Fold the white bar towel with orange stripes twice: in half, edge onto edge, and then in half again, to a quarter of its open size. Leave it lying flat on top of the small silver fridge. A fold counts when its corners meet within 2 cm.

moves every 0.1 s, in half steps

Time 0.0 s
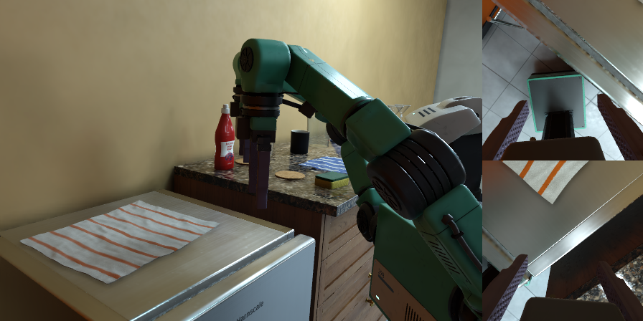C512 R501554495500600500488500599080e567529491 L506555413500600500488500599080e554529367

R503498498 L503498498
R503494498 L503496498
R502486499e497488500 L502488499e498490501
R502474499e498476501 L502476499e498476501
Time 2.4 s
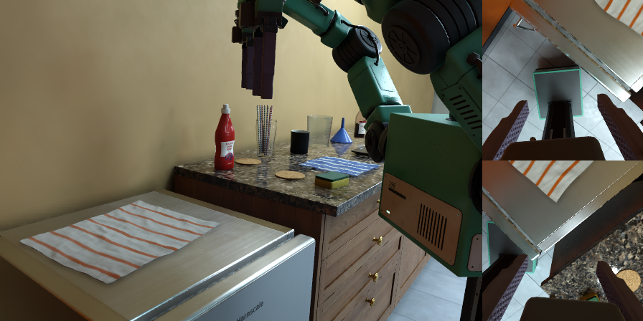C512 R501509495500600500489500599080e567484491 L506509413500600500489500599080e553484367

hold
hold
hold
hold
R504496499501502502500
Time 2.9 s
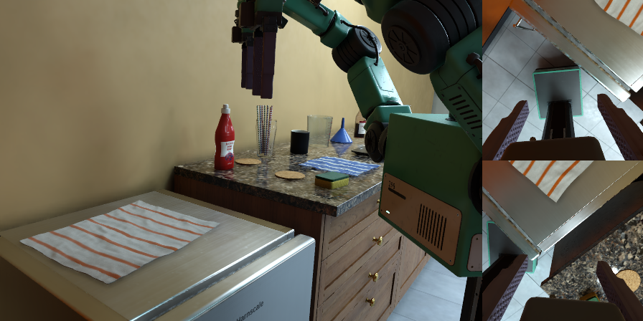C512 R501509495500600500488500599080e567484491 L506509413500600500488500599080e553484367

R507498512500508503500
R510502530499518506500
R514506552500530507500
R519512568499540508500e521528534
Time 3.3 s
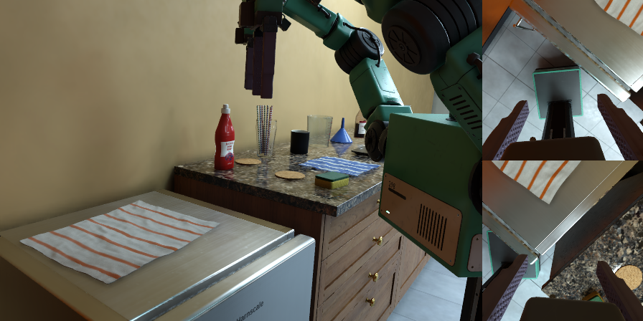C512 R503510502497600500501500600080e570485494 L506509413500600500488500599080e554484367

R522522582496550511500e525540546
R522536589496558511500e527548549
R519548591494564512500e529558551
R512562586492566513500e524570552
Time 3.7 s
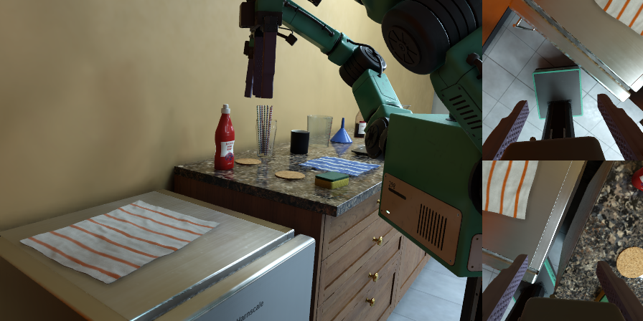C512 R507517520488599499541506591080e576495505 L506509413500600500489500599080e553484367

R500574573491568512500e515582549
R482584556490566510500e500590543
R459588536491562512500e487596535
R433588511494554515500e469596526
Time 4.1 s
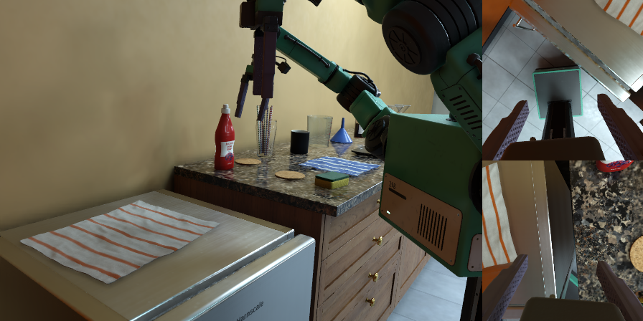C512 R503535534479598499577518561080e577514514 L506509413500600500488500599080e553484367

R406586486499542516500e451590515
R385580461508524517500e436582501
R377568440518502517500e431566492 Le501500502
R380556428528484517500e434550485
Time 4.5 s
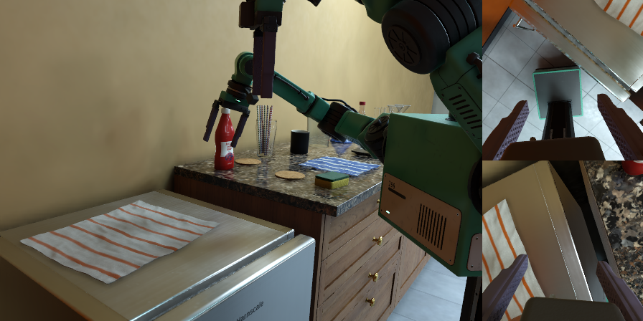C512 R480553527468595507585525546080e564531515 L506509413500600500488500599080e554484367

R387538417533470517500e438530481
R398532409535464516500e446522478
R406518403536460518500e449516476
R416508396536458518500e451508475
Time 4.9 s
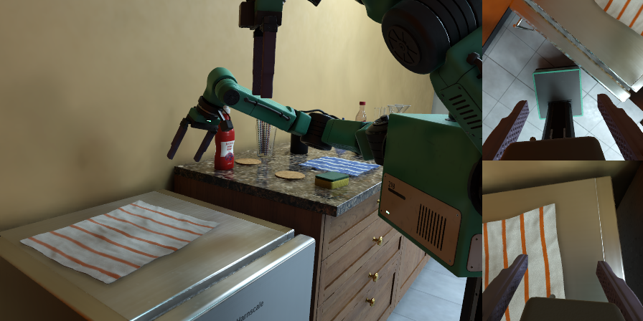C512 R457559508454586521568519571080e552537510 L506509413500600500488500599080e554484367

R428500392534458519500e460502477
R440492395532460519500e466500478
R454490402528464517500e469500479
R464488412522468516500e474494482
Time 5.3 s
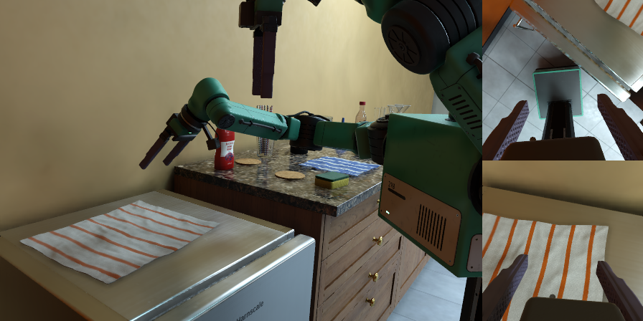C512 R443558486438574524544508590080e543537505 L506509413500600500488500599080e554484367

R474490427517474512500e478494484
R485490446514482509500e482498486
R492494466509488506500e488498491
R497496482
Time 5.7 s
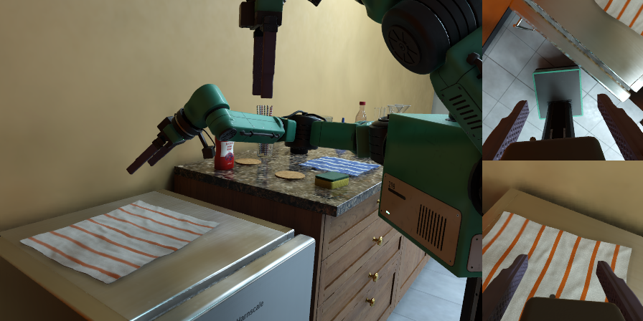C512 R439557475430568522531500595080e540536502 L506509413500600500488500599080e554484367

hold
hold
hold
hold
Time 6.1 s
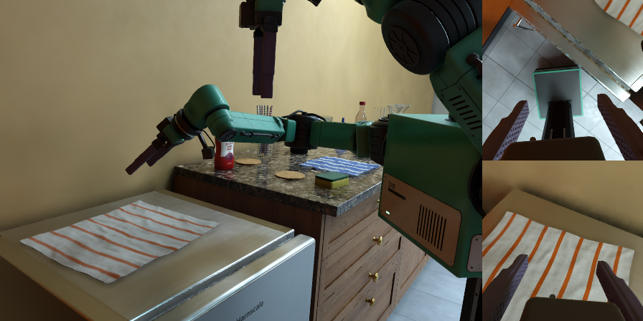C512 R438557474429567522529500596080e540536502 L506509413500600500488500599080e554484367

hold
R506496498
hold
hold
hold
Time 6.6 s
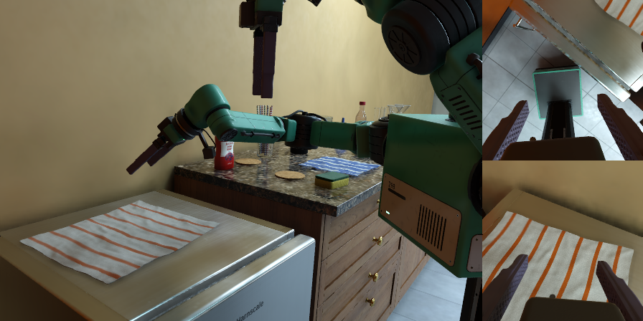C512 R439557474429567522529500596080e540536502 L506509413500600500488500599080e554484367

R499500498501498502460 L492512506499506506460
R494506499501498502460 L482528516500512513460
R491512502500500500460 L474542525499518518460
R488516501500500500476 L466552531501522522485
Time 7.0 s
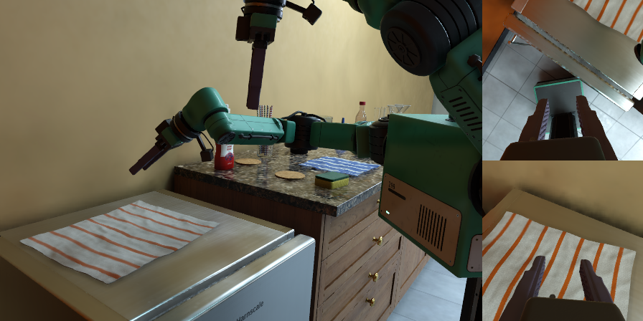C512 R437559474429567521529500596027e540536502 L502516417491600499498500600026e553484366

R488518501 L461558535501524524500
R487518502 L461562537502526526500
R488518504 L461566537504526525500e488508487
R488520504 L459568539507526525500e488508487
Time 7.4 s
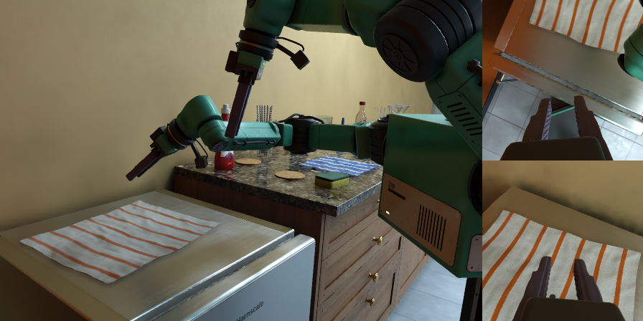C512 R434563475429567521529500596026e539538501 L492530426474596504517500599026e550486363

R487520502 L459572539507526525500
R487522502 L461576537507526525500
R488522501 L461580537508524524500
R488524501 L462582536510524523500e481520494
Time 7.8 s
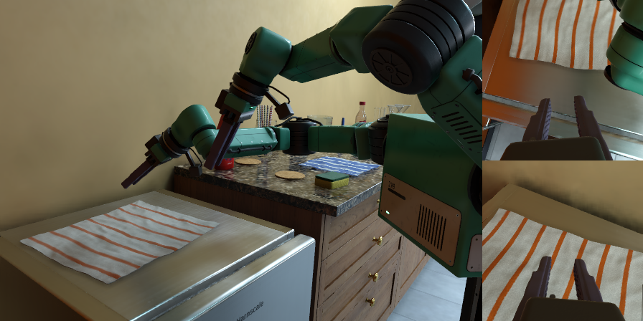C512 R431569476429567521529500596026e538539499 L484547434459590514534500594026e546490360

R488524501 L464584535510524523500e482520499
R490526503 L466584531510522520500e480524503
R491526502 L473586528510520517500
R493524500 L475582524509516516500
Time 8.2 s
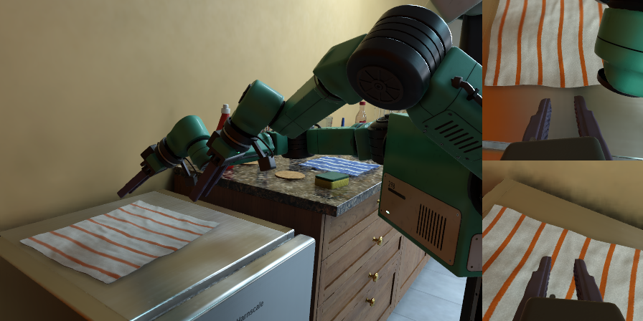C512 R428575477429567521529500596026e536541498 L477565441451583527548500587026e542494361

R496518501 L482568516507512512500
R500512500 L490550510506508508500
R502506499 L495526504
hold
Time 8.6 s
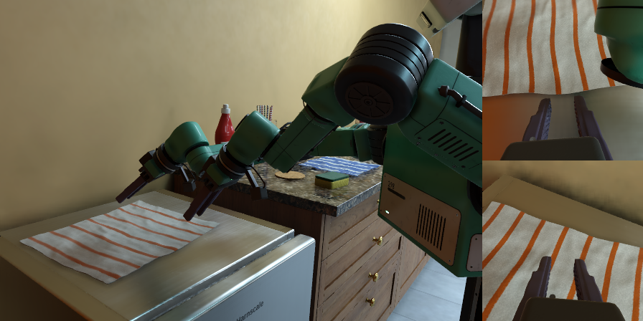C512 R427578477429567521529500596026e536542498 L474575443449580532553500585026e539499363

hold
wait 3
L505496496
hold
L503496498
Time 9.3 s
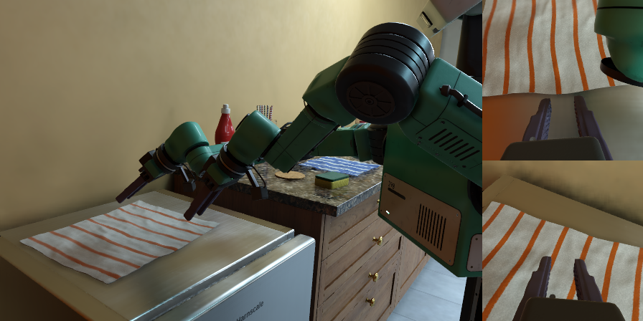C512 R427577477429567521529500596026e536542497 L474574443449580532552500585026e539499362

hold
hold
R484506505 L491512504
R463516511 L478526511
R442530516 L467542520500502500500e472560519
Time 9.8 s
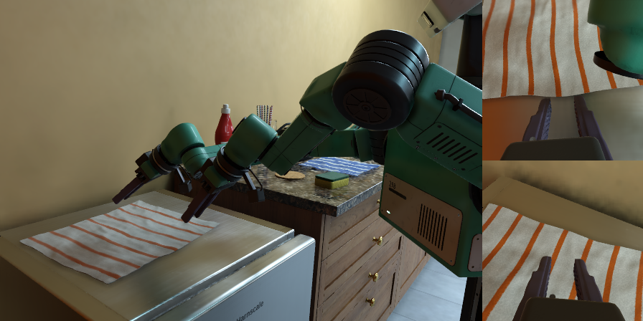C512 R423579478429567521529500596026e534543495 L472577444449580532553500585026e538502364

R430538520501502502500 L460550523e466582518
R432544519 L460556520e470590517
R446546515 L469558516e479586518
R470540510 L483550508e487568512
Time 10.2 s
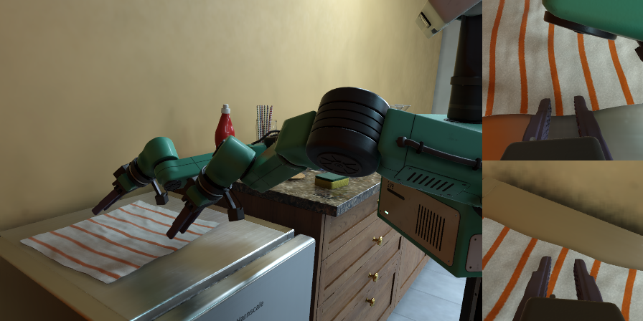C512 R410588483429567522530500596026e526546482 L464587448450580532553500585026e532519368

R490530503 L495536504e493546508
R500516500498500501500 L502518499
L503504498498500501500
hold
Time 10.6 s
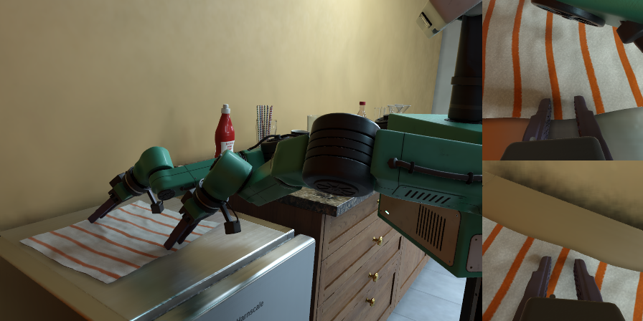C512 R407594484429567522529500596026e524548478 L463594449449580532553500585026e531524369

hold
L502498499
R503500498 L502500499
R503502498
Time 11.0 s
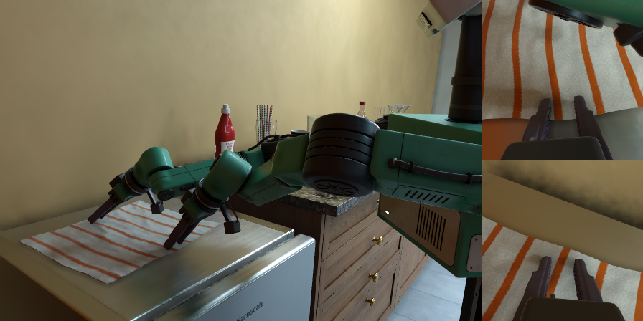C512 R407594484429567522530500596026e524548477 L463594449449580532553501585026e531525369

R504504499 L503500498
R503504498 L503500498
R503506498 L503500498
R503506498 L503500498
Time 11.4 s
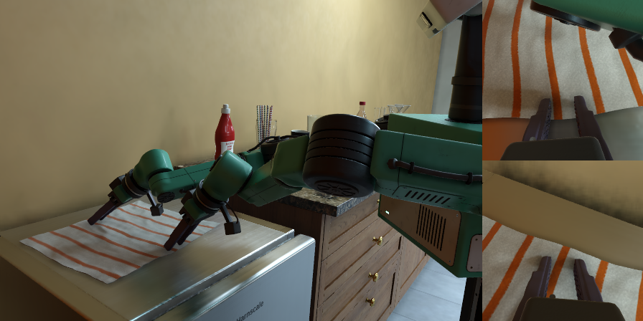C512 R407595484429566522530500596026e524548477 L463595449449580532553500585026e531525369

hold
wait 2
L502500499
L502502499
hold
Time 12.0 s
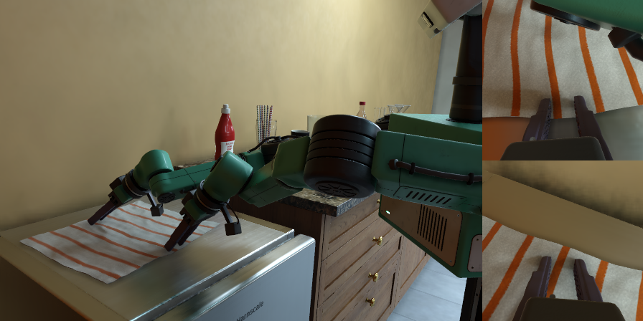C512 R407595484428566522530500596026e524548476 L463595449449580532553501585026e531525369

hold
R503508498 L500500497
hold
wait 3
L502502499
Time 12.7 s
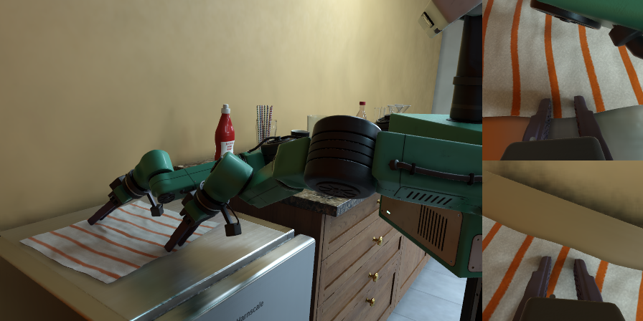C512 R407595484428566522530500596026e524548476 L463595449449580532553501585026e531525369

R504506499 L502504499
hold
hold
hold
R503508498500500497496 L502502499500500500496
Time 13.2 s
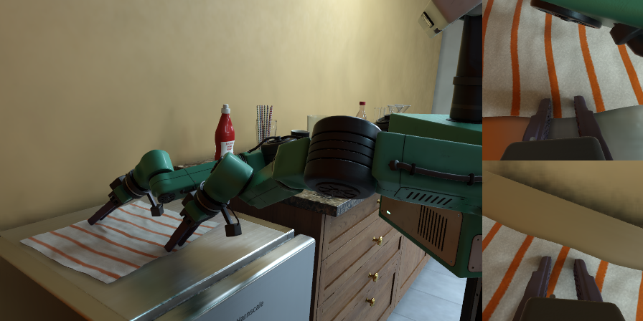C512 R407595484428566522529500596026e524548476 L463595449449580532553500585026e531525369

L502504499
R503508498499500498496
R504508499499500498496 L500504497499500498496
R506508501499500498496
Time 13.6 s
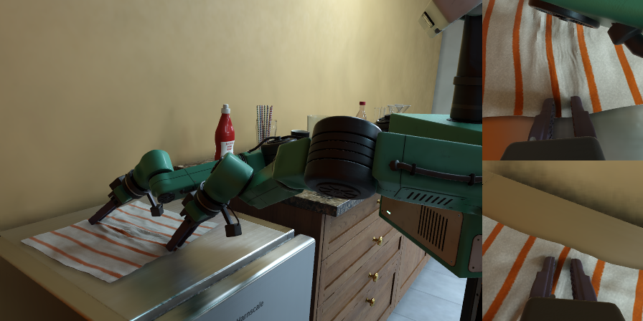C512 R407595483428566522529500596016e524548476 L463595449449580532553500585019e531526369

R504508502502500499496 L502504499500500500496
R503508500502500499496
R504506499500500497496 L500504497500500500496
R504506499499502498497
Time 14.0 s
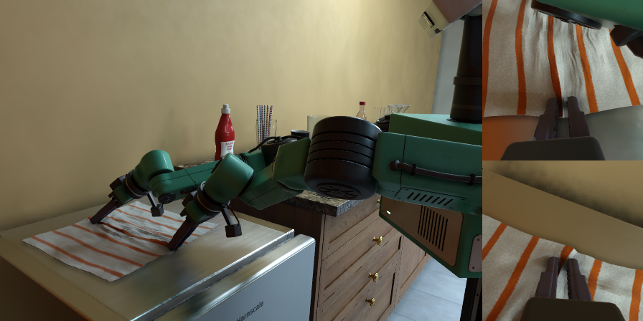C512 R407595483428566522529500596009e524549476 L463595449448579532553500585011e531526369

R503508500499502498497 L502504499499500498497
hold
R503508500500500497497 L502504499499500498497
hold
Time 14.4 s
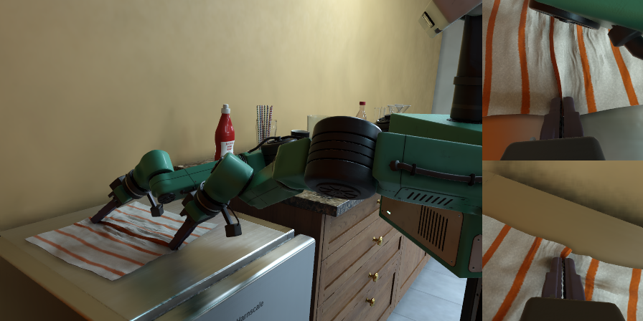C512 R407595483428566522530500595002e524549476 L463595449449580532553501585002e531526369

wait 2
R503506500
R503506500500500497506 L502504499502500499506
hold
R503506500500500500500
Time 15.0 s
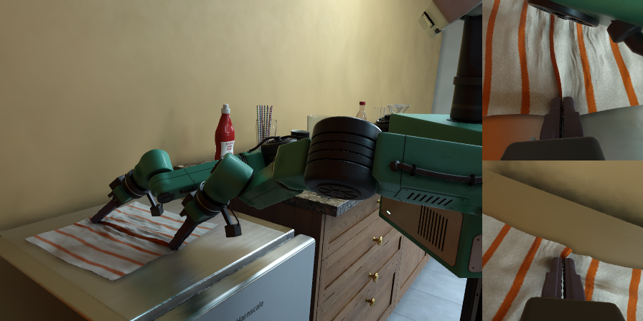C512 R407595483429566522530500596002e524548476 L463595449449580532553500585002e531526369

hold
hold
R512484503499506498500 L496482498493506500500
R522462506497512500500 L489458496488512501500
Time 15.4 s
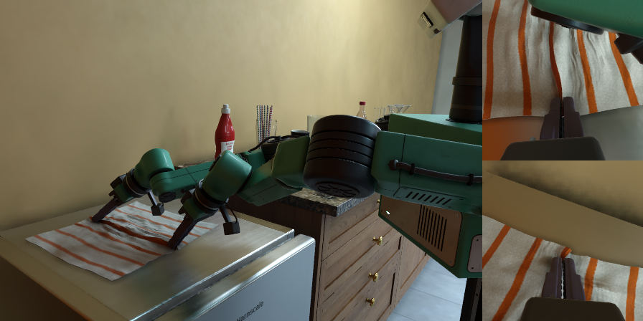C512 R408593484429566524532501595002e524548477 L462593449450580531556503583002e531525369

R534438509496518501500 L482436493482518503500
R548428511496522501500 L480430490478524507500
R554430512495526504500 L479434488476526508500
R552442513495526504500 L476444488476526511500
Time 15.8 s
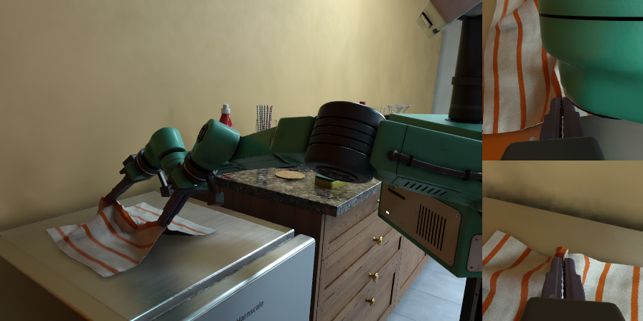C512 R417580486432566532547505588002e529545487 L457580447451583527568517571002e532521372

R551452514496526501500 L473452488477528512500
R551458514496526501500e510484520 L472458489478528514500
R551460511495526504500 L474462489480528517500
R552464513495526504500 L476464488480528520500
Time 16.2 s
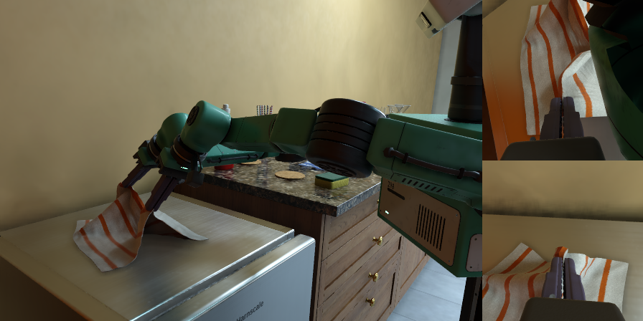C512 R428571489438566542562509578002e532542493 L451572446448582525578535551002e534520376

R552464513495526504500 L476464488483528520500
R551466511498526504500 L474466489484528519500
R550468513498524504500 L473466488486528521500
R548468511497524502500 L476468488487530522500e498490484
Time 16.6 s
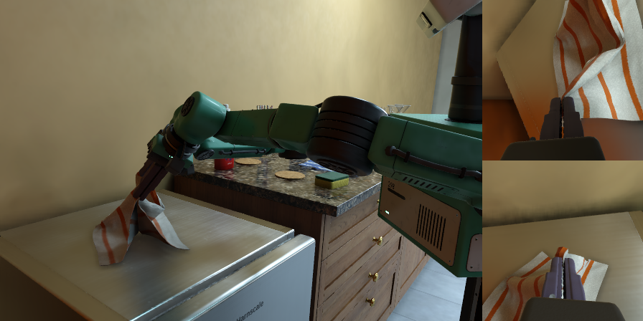C512 R438565492444565551574513566002e535541496 L445565444442577527581551530002e534519375

R548468511497524502500 L477468490491530524500e495488476
R548466511498524504500 L478466487492528523500
R547466512499524506500 L478468487494528525500
R547468512498524504500 L477468490494530525500
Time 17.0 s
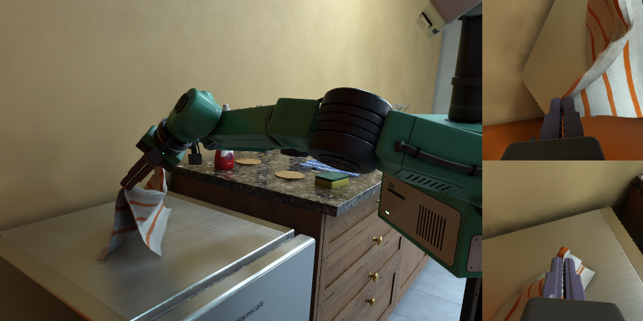C512 R448558495451564558584517552002e537540498 L439558442436568536574566509002e533517369

R546470511498522504500e505486506 L478470491497530525500
R546470511498522504500e504490505 L477470490498528524500
R546470511499522506500e502494503 L480470490501528524500
R542472509499520506500 L483472490501526522500
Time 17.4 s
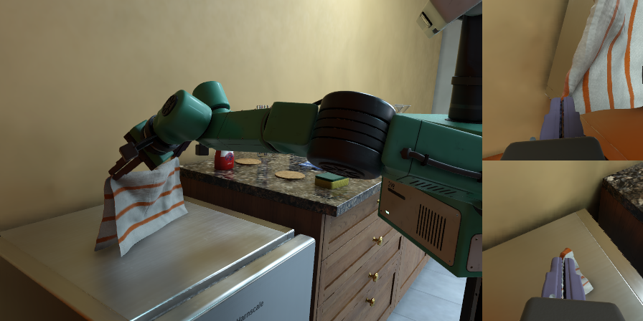C512 R457552497458563565590521538002e538538500 L434552440434557549562578494002e531517363

R533478507500516503500 L486478491503522518500
R525484506500512500500 L490484493502516513500
L496490495
R506496501501504502500
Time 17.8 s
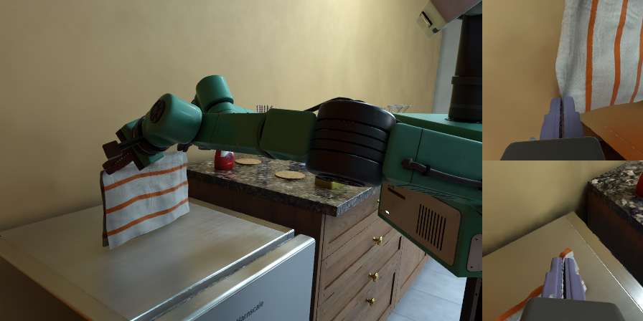C512 R460549498462563567592522532002e538538500 L432550440435551556555583489002e531519360

hold
hold
hold
hold
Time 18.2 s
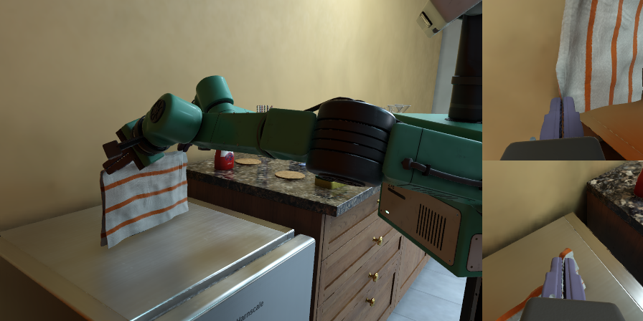C512 R460549498462563567592523531002e538538500 L432550440435551556555583489002e531519360

hold
hold
R512514496500504493500e498480501 L512514489500504497500
R522532489500510483500e494458499 L522530483502508496500
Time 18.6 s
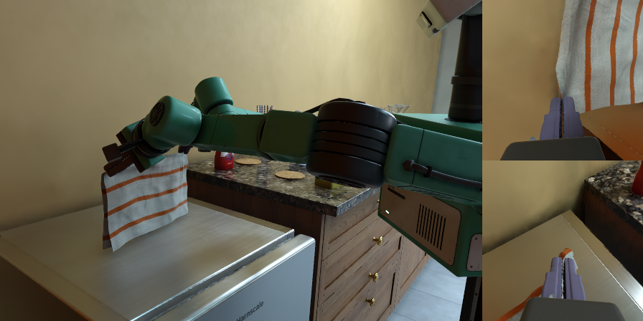C512 R462552498465564568594520529002e538536500 L433552439437552558556582488002e531519359

R535546483499516476500 L533546475502512493500
R546556478498520471500 L544556469503514490500
R558562477497524470500e487432480 L556562468503516488500
R565564476499524468500e485436474 L563566465503516488500
